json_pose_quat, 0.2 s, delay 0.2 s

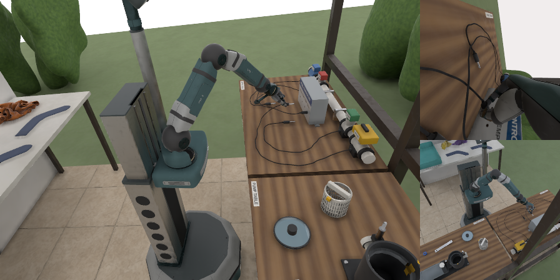R 525 483 80, 62 -3 -78, 5 100 0, 2, tips 15 35 124, 16 60 126, 7 44 64. Base. Camera 367 -790 839, -17 77 -61, 99 13 -11
{"arm": {"position": [0.525, 0.483, 0.080], "rotation": [0.330, 0.023, 0.944, -0.008], "gripper": 0.002, "thumb": [0.015, 0.035, 0.124], "index": [0.016, 0.060, 0.126], "middle": [0.007, 0.044, 0.064]}, "base": [0.000, 0.000, 0.000]}

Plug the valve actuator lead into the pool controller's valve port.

{"arm": {"position": [0.531, 0.569, 0.080], "rotation": [0.325, -0.007, 0.946, 0.004], "gripper": 0.000, "thumb": [0.016, 0.049, 0.120], "index": [0.018, 0.045, 0.121], "middle": [0.007, 0.044, 0.063]}}
